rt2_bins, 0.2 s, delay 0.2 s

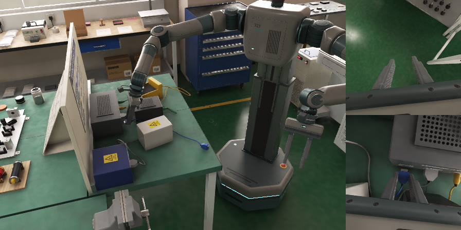R 762 -464 59, 27 -20 -94, -58 -81 0, 30. L 665 391 172, 42 7 -91, 17 -99 -1, 49. Base. Camera 1544 544 968, -62 -53 -58, -63 77 -4

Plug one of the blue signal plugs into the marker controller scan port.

0 128 129 128 128 128 128 252 128 128 128 128 128 128 158 128 128 128
